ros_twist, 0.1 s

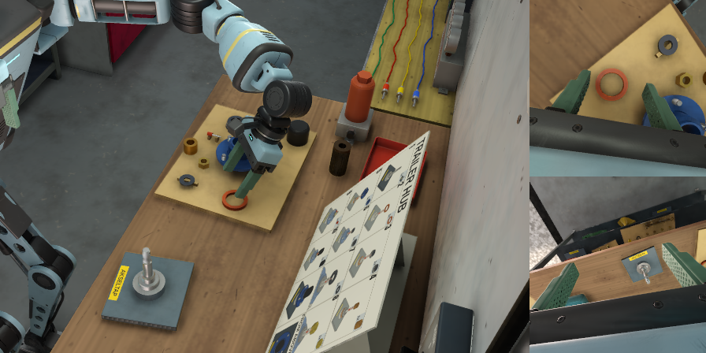R 285 -156 331, 0 0 -100, 0 100 0, 110. L 559 174 75, -34 -29 -89, -65 76 0, 69. Base. Camera 889 -693 992, -21 68 -70, 93 36 7

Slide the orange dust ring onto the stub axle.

right_twist: {linear: {x: 0.000, y: 0.000, z: 0.000}, angular: {x: 0.00, y: 0.00, z: 0.00}}
right_gripper: {position: 0.110}
left_twist: {linear: {x: 0.004, y: -0.009, z: -0.066}, angular: {x: 0.00, y: 0.00, z: 0.18}}
left_gripper: {position: 0.069}
cmd_vel: {linear: {x: 0.000, y: 0.000}, angular: {z: 0.00}}
